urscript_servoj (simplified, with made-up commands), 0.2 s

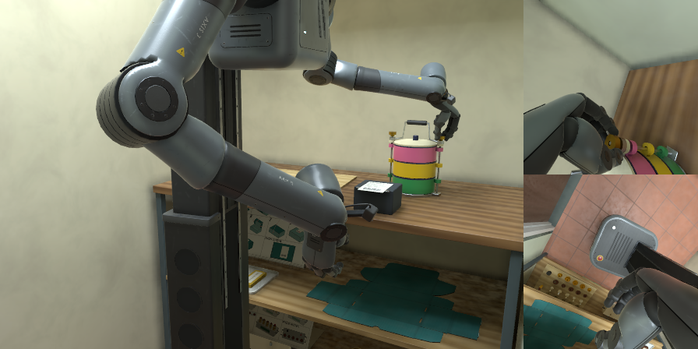R joints -14 45 -51 106 -127 42 -45, 190 -6 887, 14 92 -36, -29 -31 -91, 35, tips 17 21 124, 26 72 125, 6 73 124, -15 73 121. L joints -17 56 10 87 21 -62 42, 380 717 1045, -23 19 -96, -67 -75 1, 16, tips 17 -32 123, 25 -65 124, 6 -64 124, -13 -41 61. Torso joints 883. Base. Camera 356 -883 1244, -35 91 -21, 93 36 -1
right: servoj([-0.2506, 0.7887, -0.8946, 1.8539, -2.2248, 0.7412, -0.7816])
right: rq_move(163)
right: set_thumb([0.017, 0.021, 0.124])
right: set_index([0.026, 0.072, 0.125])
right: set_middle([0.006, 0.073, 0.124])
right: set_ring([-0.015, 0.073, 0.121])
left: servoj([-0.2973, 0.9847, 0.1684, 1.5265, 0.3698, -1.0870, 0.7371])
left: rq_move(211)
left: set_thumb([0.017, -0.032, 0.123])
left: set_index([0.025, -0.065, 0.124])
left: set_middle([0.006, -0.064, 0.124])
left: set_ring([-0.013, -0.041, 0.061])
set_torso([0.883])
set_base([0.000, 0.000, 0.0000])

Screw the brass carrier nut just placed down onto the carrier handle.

right: servoj([-0.2491, 0.7867, -0.8948, 1.8518, -2.2250, 0.7421, -0.7810])
left: servoj([-0.4149, 1.0398, 0.2082, 1.5533, 0.5566, -0.8479, 0.4446])
left: rq_move(250)
left: set_thumb([0.018, -0.050, 0.117])
left: set_index([0.024, -0.054, 0.121])
left: set_middle([0.006, -0.053, 0.120])
left: set_ring([-0.013, -0.041, 0.059])
set_base([0.000, 0.000, -0.0004])
